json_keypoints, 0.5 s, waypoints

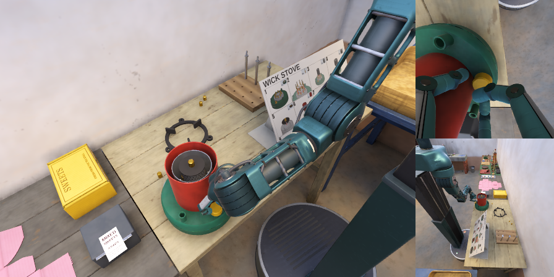R 132 404 102, 18 9 -98, -82 56 -10, 39, tips 0 -36 153, -9 -5 134, -31 18 151. Base. Camera -160 551 707, 63 -28 -72, -49 -87 -9
{"arm": {"points": [109.6, 393.4, 219.8, 155.7, 387.8, 105.4, 107.5, 420.9, 99.4], "thumb": [0.0, -36.3, 152.8], "index": [-9.3, -5.4, 133.6], "middle": [-31.3, 18.0, 151.2]}, "base": [0.0, 0.0, 0.000]}

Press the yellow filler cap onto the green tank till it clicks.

{"arm": {"points": [106.9, 400.6, 199.0, 153.0, 394.9, 84.5, 104.8, 428.0, 78.5], "thumb": [0.0, -37.1, 152.3], "index": [-9.5, -5.3, 134.4], "middle": [-31.1, 17.9, 151.2]}, "base": [-0.1, 0.0, 0.000]}
